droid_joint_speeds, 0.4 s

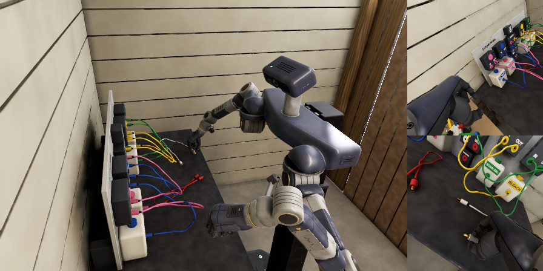R joints 107 92 -133 73 161 -37 -84, 272 -586 24, -1 9 -100, 100 7 0, 3, tips 16 33 124, 16 58 126, 6 45 63, -10 43 56, -22 42 51. L joints 82 76 -39 100 103 -95 -5, 406 341 386, 12 -25 -96, -88 43 -22, 12, tips 15 -28 124, 16 -66 125, 6 -44 75, -10 -40 66, -21 -39 59. Torso joints 606. Base. Camera 598 864 1014, -22 -83 -51, -97 24 2

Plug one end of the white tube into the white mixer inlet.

[-0.01, 0.01, 0.01, 0.18, -0.11, 0.04, -0.01, 1.00, 0.000, 0.000, 0.000, 0.000, 0.000, 0.000, 0.000, 0.000, 0.000, 0.000, 0.000, 0.000, 0.000, 0.000, 0.000, 0.00, 0.00, 0.00, 0.00, 0.00, 0.00, 0.00, 0.87, 0.000, 0.000, 0.000, 0.000, 0.000, 0.000, 0.000, 0.000, 0.000, 0.000, 0.000, 0.000, 0.000, 0.000, 0.000, 0.000, 0.000, 0.000, 0.000]
